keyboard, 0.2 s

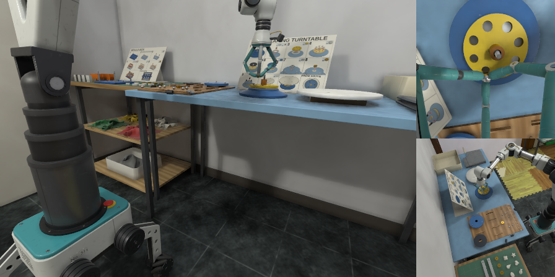R 219 47 901, 0 100 0, -96 0 -29, 11, tips 0 -11 166, 11 7 166, -10 6 167. Base. Camera 879, 1 33 94, 100 -2 0

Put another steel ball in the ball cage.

> f10 x11
